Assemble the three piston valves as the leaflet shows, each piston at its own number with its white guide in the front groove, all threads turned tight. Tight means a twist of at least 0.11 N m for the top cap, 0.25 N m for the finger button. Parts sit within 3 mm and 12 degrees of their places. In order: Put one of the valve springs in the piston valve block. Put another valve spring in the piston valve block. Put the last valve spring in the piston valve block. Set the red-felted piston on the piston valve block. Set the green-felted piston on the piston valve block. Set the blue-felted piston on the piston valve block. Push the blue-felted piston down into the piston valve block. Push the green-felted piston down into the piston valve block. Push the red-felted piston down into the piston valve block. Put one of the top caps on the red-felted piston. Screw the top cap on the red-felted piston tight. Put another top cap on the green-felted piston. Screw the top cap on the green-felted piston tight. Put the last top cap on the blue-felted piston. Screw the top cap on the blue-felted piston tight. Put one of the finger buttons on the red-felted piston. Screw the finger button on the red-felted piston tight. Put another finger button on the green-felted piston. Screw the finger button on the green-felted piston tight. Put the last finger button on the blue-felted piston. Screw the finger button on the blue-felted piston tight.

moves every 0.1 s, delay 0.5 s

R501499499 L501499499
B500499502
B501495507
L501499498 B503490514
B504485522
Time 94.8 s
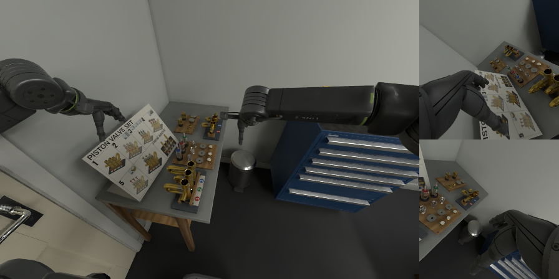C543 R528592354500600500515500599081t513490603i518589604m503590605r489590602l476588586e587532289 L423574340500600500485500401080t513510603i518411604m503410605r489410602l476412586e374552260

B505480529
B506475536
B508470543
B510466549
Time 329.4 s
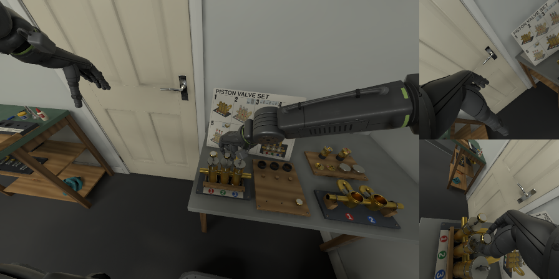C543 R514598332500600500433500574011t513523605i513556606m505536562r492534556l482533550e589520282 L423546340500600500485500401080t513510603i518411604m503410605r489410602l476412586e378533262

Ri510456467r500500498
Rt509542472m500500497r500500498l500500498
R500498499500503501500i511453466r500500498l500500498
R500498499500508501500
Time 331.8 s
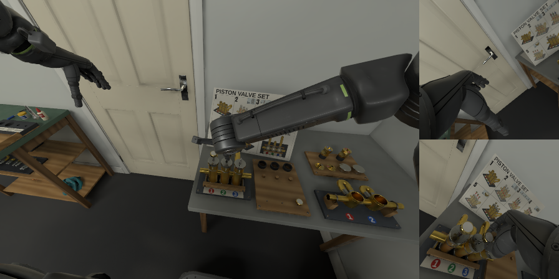C543 R514598332500600500542500591005t505530602i514558604m505538553r491536547l482535543e568517290 L424545340500600500485500401080t513510603i518411604m503410605r489410602l476412586e378533262

hold
Rt518538473i511453467
hold
hold
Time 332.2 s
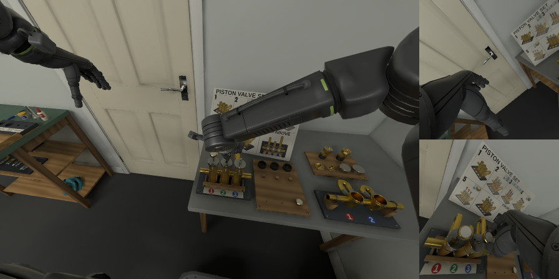C543 R514598332500600500555500583004t505530602i514558604m505538553r491536547l482535543e562515289 L424546340500600500485500401080t513510603i518411604m503410605r489410602l476412586e378533262

R500499499500503500500e495498500
R500499499500507501500t518539472i512453468e490495499
R500499499500509501500
R500499499500510500500e486494498
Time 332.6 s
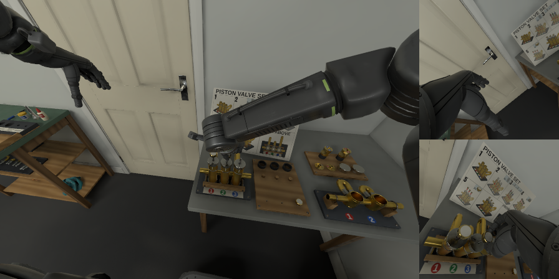C543 R514598332500600500551500586005t506530602i514558604m505538553r491536547l482535543e564516290 L424545340500600500485500401080t513510603i518411604m503410605r489410602l476412586e378533262

hold
hold
hold
hold
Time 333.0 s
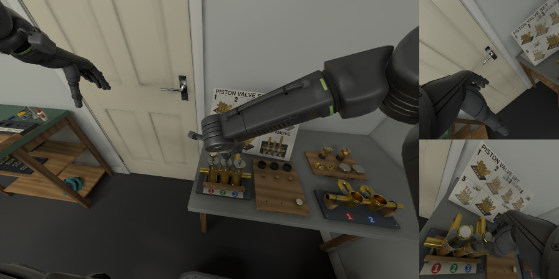C543 R514598332500600500556500583005t508530602i513558604m505538553r491536547l482535543e562515289 L423546340500600500485500401080t513510603i518411604m503410605r489410602l476412586e378533262

R500499500500503501500
R500499500500505500500
R499499500500506500500t517540471i513454469
R499499500500505500500
